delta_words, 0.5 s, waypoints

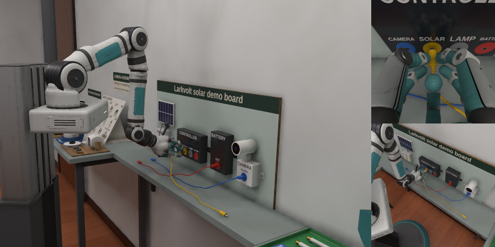R -31 467 1667, 75 47 47, -1 71 -70, 24, tips 0 -20 146, 19 -6 147, 11 15 147, 13 -17 93, -18 -6 147. Base. Camera 567, 0 19 98, 100 -1 0

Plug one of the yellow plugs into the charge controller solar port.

R left 1 down 1 tipaway 0 close 10t500500500i500500500m491487493r500500500l515505493 B500500500
